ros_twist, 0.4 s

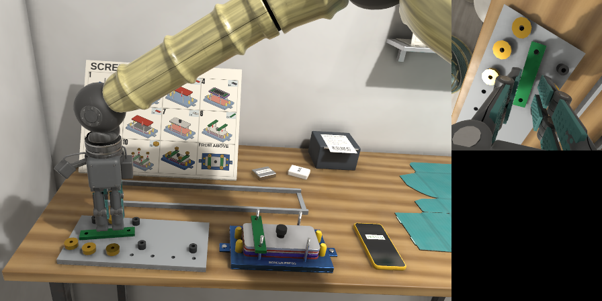R 801 120 58, -1 0 -100, 95 -32 0, 27. Base. Camera 172 249 533, 76 -47 -46, -49 -87 7

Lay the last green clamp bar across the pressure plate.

twist: {linear: {x: -0.002, y: 0.000, z: -0.053}, angular: {x: 0.00, y: 0.00, z: 0.00}}
gripper: {position: 0.027}
cmd_vel: {linear: {x: 0.000, y: 0.000}, angular: {z: 0.000}}
